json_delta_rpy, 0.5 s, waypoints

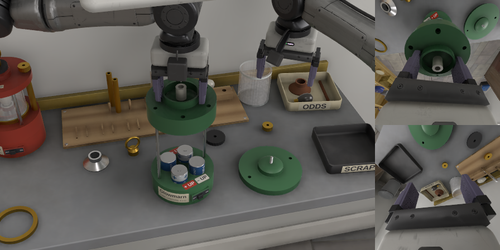R 241 -240 190, 0 0 -100, 48 88 0, 94. L 162 0 237, 0 -1 -100, -32 -95 1, 69. Base. Camera -558 140 786, 74 -16 -65, -21 -98 0

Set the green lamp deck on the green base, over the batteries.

{"left": {"position": {"x": -0.1, "y": -0.1, "z": -97.5}, "grip": 0.67}}
